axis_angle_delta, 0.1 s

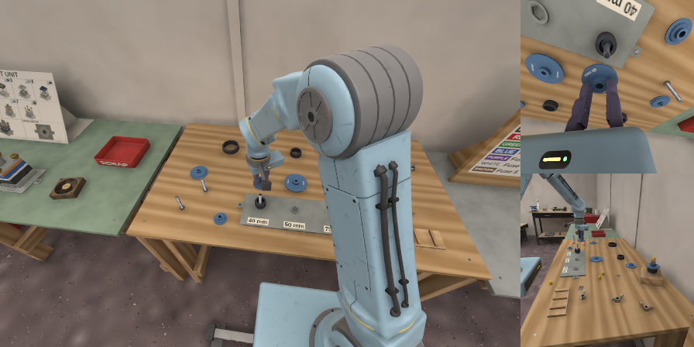R 446 253 122, -1 0 -100, -55 84 1, 22. Base. Camera 18 194 652, 65 8 -76, 12 -99 0

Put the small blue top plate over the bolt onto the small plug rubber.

position: -0.3 0.0 0.0; gripper: 0.0
base: 0.0 0.0 0.0
